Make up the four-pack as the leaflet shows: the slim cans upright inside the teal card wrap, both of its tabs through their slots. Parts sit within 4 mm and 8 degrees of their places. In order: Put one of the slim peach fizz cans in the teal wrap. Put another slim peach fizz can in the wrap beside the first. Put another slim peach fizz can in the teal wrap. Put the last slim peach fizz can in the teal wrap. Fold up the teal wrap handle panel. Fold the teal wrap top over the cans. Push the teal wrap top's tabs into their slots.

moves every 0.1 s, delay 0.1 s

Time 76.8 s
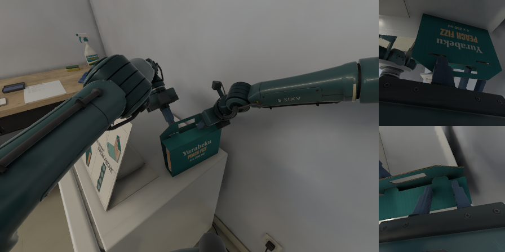C538 R514589367468580551585500553040e585516294 L487587359541579454581492558000e471527311 E507538

R500503500
R500503500 L500500499
R500502500 L501500497e501495499
R500500500 L503500495
L504499494
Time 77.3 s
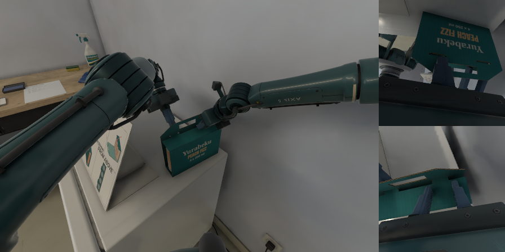C538 R515589367468580552585500553040e585516294 L487586358541579454581492558000e472525310 E507538

L504500494499500500500
hold
hold
hold
R501493499 L495499509503500501500
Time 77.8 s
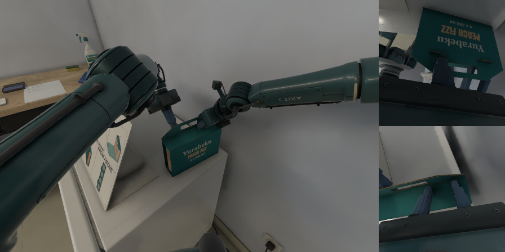C538 R515589367468580551585500553040e585516294 L488586356541579454581492558000e474524309 E507538

R502485496499500499540 L489497519506500504540
R506479490496500497540 L482492526510500507540
R510479484492500495540 L480488529513500508540
R513478480489500493540 L480483529515500509540
R515479477487500492540 L480481527516500509540
